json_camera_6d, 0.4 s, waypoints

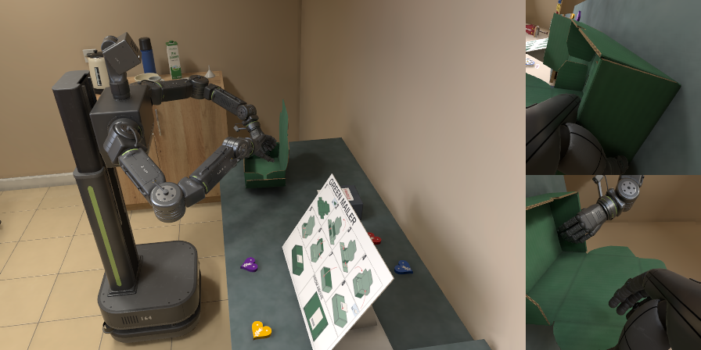R 30 -79 1506, 76 42 49, -4 -73 68, 50, tips 12 8 105, 17 71 105, 4 71 105, -10 71 102, -23 73 92. L 5 -92 1806, 47 73 50, -7 -53 84, 5, tips 11 -30 103, 18 -47 104, 3 -48 105, -10 -48 102, -23 -50 92. Base. Camera 1662, -3 -85 -53
{"right": {"position": [0.030, -0.079, 1.506], "rotation": [-0.650, 0.538, 0.537, -0.039, -0.729, 0.683], "gripper": 0.050, "thumb": [0.012, 0.008, 0.105], "index": [0.017, 0.071, 0.105], "middle": [0.004, 0.071, 0.105], "ring": [-0.010, 0.071, 0.102], "little": [-0.023, 0.073, 0.092]}, "left": {"position": [0.005, -0.092, 1.806], "rotation": [-0.882, 0.425, 0.201, -0.066, -0.535, 0.843], "gripper": 0.005, "thumb": [0.011, -0.030, 0.103], "index": [0.018, -0.047, 0.104], "middle": [0.003, -0.048, 0.105], "ring": [-0.010, -0.048, 0.102], "little": [-0.023, -0.050, 0.092]}, "base": [0.000, 0.000, 0.000]}

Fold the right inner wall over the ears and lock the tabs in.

{"right": {"position": [0.032, -0.032, 1.458], "rotation": [-0.812, 0.234, 0.535, 0.094, -0.851, 0.516], "gripper": 0.050, "thumb": [0.013, 0.008, 0.104], "index": [0.017, 0.071, 0.105], "middle": [0.004, 0.071, 0.105], "ring": [-0.010, 0.071, 0.102], "little": [-0.023, 0.073, 0.092]}, "left": {"position": [0.005, -0.088, 1.809], "rotation": [-0.885, 0.421, 0.199, -0.065, -0.535, 0.842], "gripper": 0.000, "thumb": [0.014, -0.041, 0.099], "index": [0.018, -0.042, 0.103], "middle": [0.003, -0.046, 0.104], "ring": [-0.010, -0.046, 0.102], "little": [-0.023, -0.050, 0.092]}, "base": [0.000, 0.000, 0.000]}
